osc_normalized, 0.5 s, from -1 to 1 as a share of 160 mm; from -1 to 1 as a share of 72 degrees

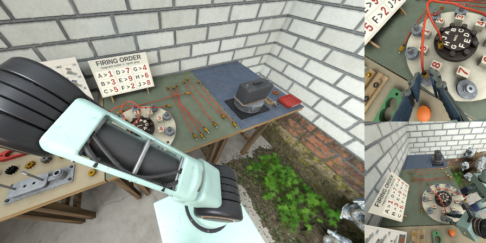R 498 315 92, 39 -46 -79, -77 -64 0, 24. Base. Camera -8 105 591, 60 -25 -76, -38 -92 0

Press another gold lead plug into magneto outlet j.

[-0.033, 0.094, 0.172, 0.026, 0.026, 0.034, 0.65, 0.000, 0.000, 0.000]
